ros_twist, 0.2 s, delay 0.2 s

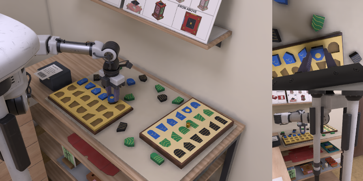R 679 -60 860, 0 0 -100, -21 -98 0, 37. Base. Camera -192 -720 1722, 68 42 -61, 53 -85 1

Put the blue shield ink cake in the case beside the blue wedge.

twist: {linear: {x: 0.001, y: 0.000, z: -0.026}, angular: {x: 0.00, y: 0.00, z: 0.00}}
gripper: {position: 0.031}
cmd_vel: {linear: {x: 0.000, y: 0.000}, angular: {z: 0.00}}
